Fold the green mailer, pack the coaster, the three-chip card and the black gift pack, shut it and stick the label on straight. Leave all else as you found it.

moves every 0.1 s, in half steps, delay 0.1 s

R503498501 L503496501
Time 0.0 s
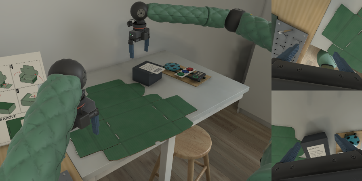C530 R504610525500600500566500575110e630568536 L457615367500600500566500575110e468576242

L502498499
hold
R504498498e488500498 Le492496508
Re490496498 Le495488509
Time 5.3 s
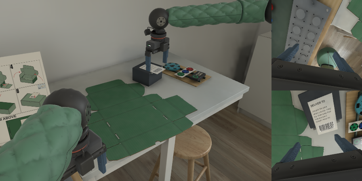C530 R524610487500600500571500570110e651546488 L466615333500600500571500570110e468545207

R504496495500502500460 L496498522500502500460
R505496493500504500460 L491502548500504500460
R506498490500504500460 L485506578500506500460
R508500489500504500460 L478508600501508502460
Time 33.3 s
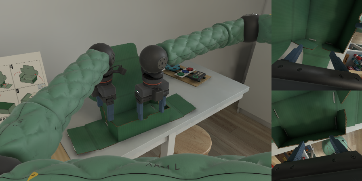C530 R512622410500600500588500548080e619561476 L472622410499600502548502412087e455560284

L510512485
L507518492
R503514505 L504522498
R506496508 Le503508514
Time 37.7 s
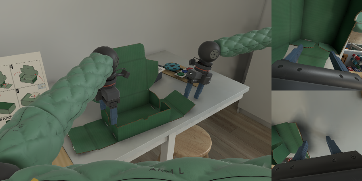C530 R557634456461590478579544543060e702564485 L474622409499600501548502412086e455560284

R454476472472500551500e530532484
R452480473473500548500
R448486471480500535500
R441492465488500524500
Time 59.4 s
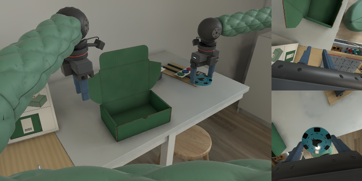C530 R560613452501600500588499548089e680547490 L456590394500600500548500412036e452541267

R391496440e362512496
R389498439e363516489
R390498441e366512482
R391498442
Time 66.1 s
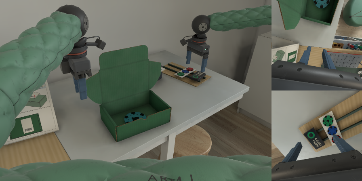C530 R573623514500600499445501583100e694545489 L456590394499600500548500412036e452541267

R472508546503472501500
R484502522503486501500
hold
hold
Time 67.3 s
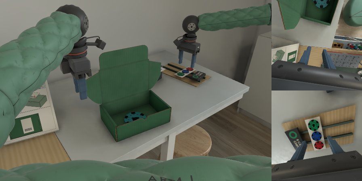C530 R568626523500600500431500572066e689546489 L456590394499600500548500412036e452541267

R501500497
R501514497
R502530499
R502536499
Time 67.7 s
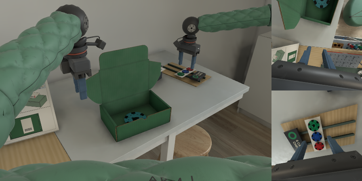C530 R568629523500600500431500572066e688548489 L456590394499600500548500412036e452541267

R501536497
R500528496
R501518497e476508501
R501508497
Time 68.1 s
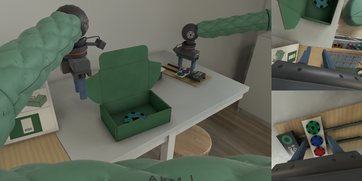C530 R568637523500600500431500572066e687550489 L456590394499600500548500412036e452540267

R499498498
hold
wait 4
R500494496
hold
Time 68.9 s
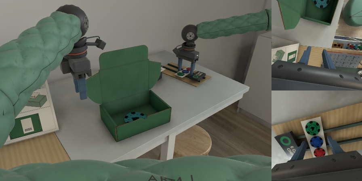C530 R568637523500600500431500572066e687550489 L456590394499600500548500412036e452540267

hold
hold
R501498497500500500481
hold
hold
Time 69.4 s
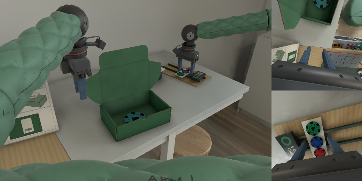C530 R568637523500600500431500572052e687550489 L456590394499600500548500412036e452540267

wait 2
R501496497500500500494
R499482498
R499458498
R505438488
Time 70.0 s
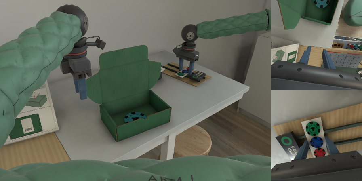C530 R568635523500600500431500572051e688549489 L456590394499600500548500412036e452540267

R514428470500502500500
R529436444500504500500
R547454414500508500500e545484495
R558472395500508500500e556490491
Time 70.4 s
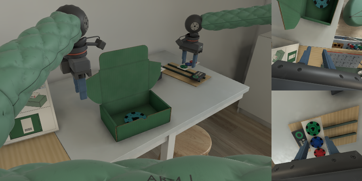C530 R572621514500600500433499574051e698544488 L456590394499600500548500412036e452540267

R560476387500508500500e555494489
R555478390497510499500e545494490
R551478390497510499500
R533480383497510499500
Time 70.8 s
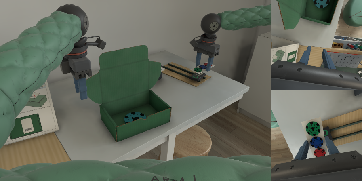C530 R585616490499600501438499579051e712542485 L456590394499600500548500412036e452541267

R503480381499510498500
R465486390499508498500e439506516
R427492405497506499500e402506524
R405496421497506499500e375508525
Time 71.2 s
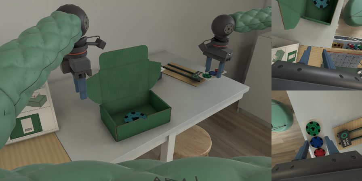C530 R582613466500600500443499583051e702542487 L456589394499600500548500412036e452541267

R396498435500504500500
R391496440500504500500
R390496438500504500500
R389496439501504502500e361514498
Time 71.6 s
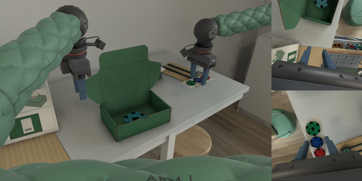C530 R558613452501600500447501585051e674545490 L456590394499600500548500412036e452540267

R390498441501504502500e365506492
R393498443501504502500
R391498442501504502500
R391498442501504502500
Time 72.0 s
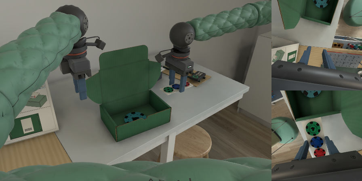C530 R530613437501600500450500586051e645546487 L456590394499600500548500412036e452541267

R393498443501504502500e375510464
R399500445499504503500e385508461
R404506451499504503500e394514458
R422514464
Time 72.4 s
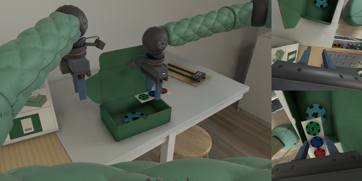C530 R510614426500600500452500588051e621548479 L456590394500600500548500412036e452541267

R443518478
R469516492
R490506498
hold
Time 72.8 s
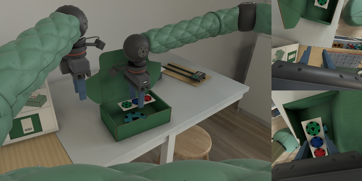C530 R498618422500600500453500588051e613550475 L456590394500600500548500412036e452540267

R504496500500500500500
hold
R502510499
R503532496
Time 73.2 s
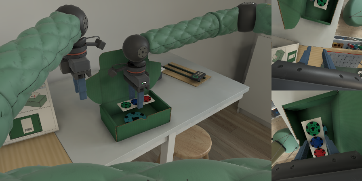C530 R498618422500600500453500588051e613551475 L456590394499600500548500412036e452540267

R503552496
R503564496e489538488
R505560497e489534488
R505546497e490528489
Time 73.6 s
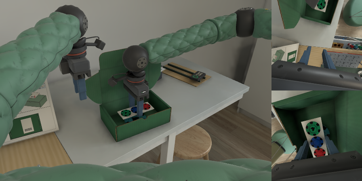C530 R498630421500600500453500588051e612557474 L456590394499600500548500412036e452540267

R504526498
R502514499
R503508501
hold
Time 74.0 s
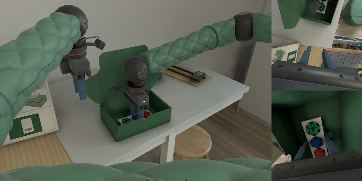C530 R499637421500600500453500588051e612559473 L456590394499600500548500412036e452540267

hold
hold
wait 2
R505498502
hold
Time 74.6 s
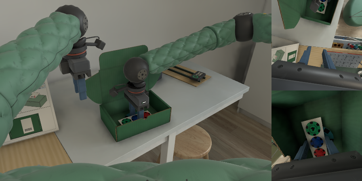C530 R499637421500600500453500588051e612559474 L456590394499600500548500412036e452540267

hold
R502498499
hold
R502498499500502500511
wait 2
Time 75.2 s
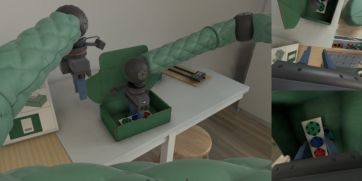C530 R499637421500600500453500588051e612559473 L456590394499600500548500412036e452540267

hold
R503486501
R504462498
R505432497
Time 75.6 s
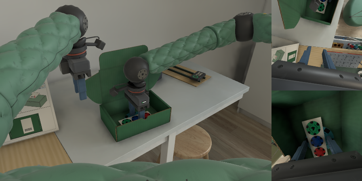C530 R499635422500600500453500589062e613558474 L456590394500600500548500412036e452540267

R505406497
R519402506500498500500e511456512
R546420519e531460520
R573450536500498500500e561480529
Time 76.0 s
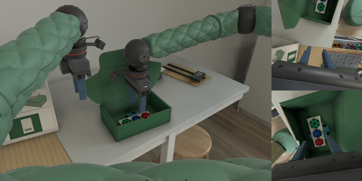C530 R502617422500600500453500588062e618548478 L456590394500600500548500412036e452540267

R598476548500496500500e587492536
R610496555500494500500e600500535
R614500558500494500500e607504532
R612498554499496498500e609504526
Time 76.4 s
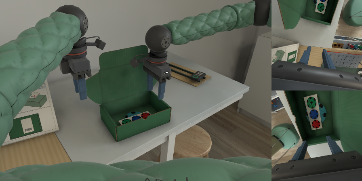C530 R526612435499600501449499586062e642546486 L456590394499600500548500412036e452540267

R611498552499496498500e610502521
R612498554499494498500e612498516 L502496499
R613500556499494498500e617496511
R611498557500496500500e616494505
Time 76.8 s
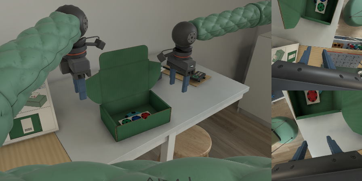C530 R547612445500600500446500584062e669544490 L456590394499600500548500412036e452540267

R611498557500496500500
R613498556499496498500
R613498556499496498500
R607500557500494500500e610490481
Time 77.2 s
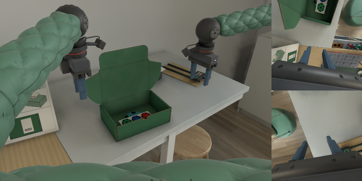C530 R575613459500600500443500582062e698543488 L456590394499600500548500412036e452541267

R602502564502494499500
R584508578502492499500
R552516595500488500500
R517522606499486498500
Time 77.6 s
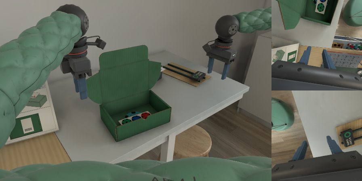C530 R592614474499600500439499579062e718542483 L456589394499600500548500412036e452541267

R483528610499484498500e467508510
R460530605502484499500e440510518
R452528598503486501500e427510520
R455522578503488501500
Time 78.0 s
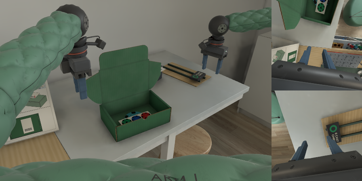C530 R588621498500600499430501571062e711543485 L456590394499600500548500412036e452540267

R467512553503490501500
R479506534
hold
R497496499
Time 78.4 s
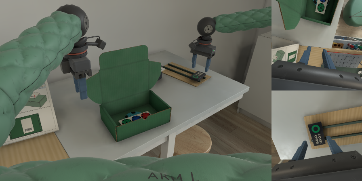C530 R582625509500600499426500567062e705545487 L456590394499600500548500412036e452540267

hold
hold
hold
hold
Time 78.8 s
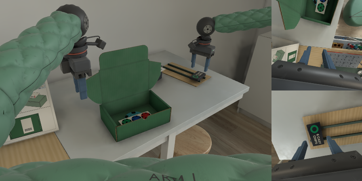C530 R582625509500600500426500567062e705545487 L456590394499600500548500412036e452540267

R497496495
hold
hold
hold
R496512493500498500500
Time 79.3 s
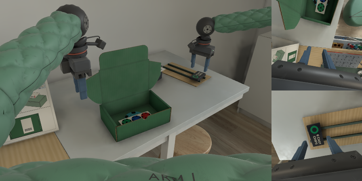C530 R581625509500600500426500567062e704545487 L456590394499600500548500412036e452540267

R494530489
R495538491
R498536496
R501528497
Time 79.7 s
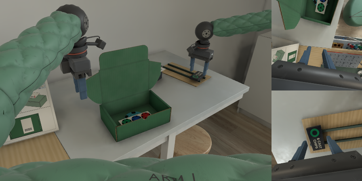C530 R580632508500600500425500567062e702548487 L456590394499600500548500412036e452540267

R502518499
hold
R501500497
hold
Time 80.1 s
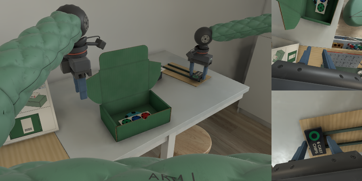C530 R580636508500600500426500567062e702549487 L456590394499600500548500412036e452540267

hold
R501496497500500500481
hold
hold
hold
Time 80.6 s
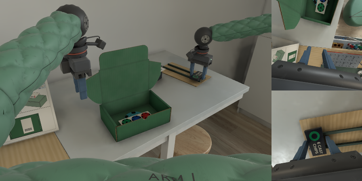C530 R580636508500600500425500567047e702549487 L456590394499600500548500412036e452540267

R499492498
R499470498e488490504
R502446495500500500494e493482504
R510432481500502500500e501478502
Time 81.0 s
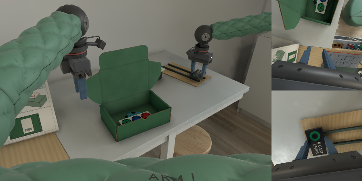C530 R580630508500600500426500567047e703547487 L456590394499600500548500412036e452540267

R521428458500506500500
R537442429500510500500
R551460403500514500500
R548468389499518498500
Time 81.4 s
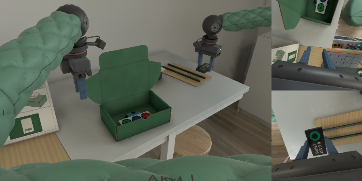C530 R588618493499600501431499572047e714542484 L456590394499600500548500412036e452540267

R534472385499520498500e520496494
R499478386499516498500e479498507
R458482391497512499500e438506519
R424488407497510499500e399506528
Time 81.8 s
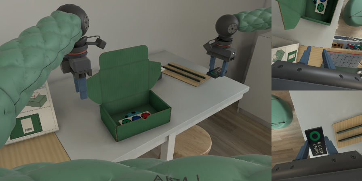C530 R588613469500600500440500580047e712542485 L456589394499600500548500412036e452540267

R402494425500508500500
R390496433500506500500
R393498439500504500500
R390498438501504502500e361510510
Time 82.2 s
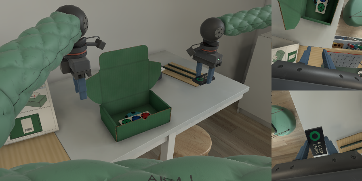C530 R565613454501600500444500583047e685544490 L456590394499600500548500412036e452541267

R391496440501506502500e363510502
R392496441498506501500e366514494
R390498441498504501500e365512488
R388498442501504502500e365516480
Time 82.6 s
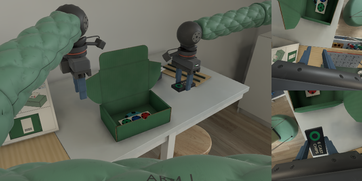C530 R540613441501600499448501585047e656545489 L456590394499600500548500412036e452540267

R391498444501506502500e371516473
R392498441501506502500e369514465
R396498444501506502500e381510463
R398502448e386510459
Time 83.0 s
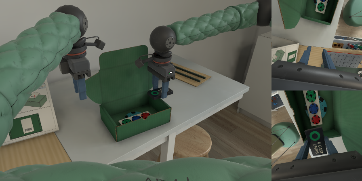C530 R516613428501600500452500588047e629547483 L456590394499600500548500412036e452540267

R410510457501504502500
R433516472
R459518486
R482510496
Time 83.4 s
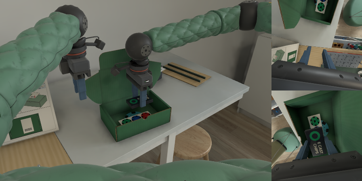C530 R499617421500600500453500588047e613549476 L456590394500600500548500412036e452540267

hold
hold
hold
hold
